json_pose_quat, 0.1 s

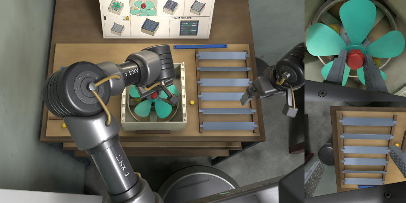R 355 -126 256, 0 0 -100, 0 100 0, 110. L 489 160 109, 0 0 -100, -22 98 0, 29. Base. Camera 168 260 1045, 30 -9 -95, -25 -97 1
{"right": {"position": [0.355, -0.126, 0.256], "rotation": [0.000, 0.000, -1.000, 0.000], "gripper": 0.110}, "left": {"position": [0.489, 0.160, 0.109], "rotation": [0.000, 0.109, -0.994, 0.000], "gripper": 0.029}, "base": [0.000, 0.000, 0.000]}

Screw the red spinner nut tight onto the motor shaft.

{"left": {"position": [0.490, 0.160, 0.109], "gripper": 0.044}}
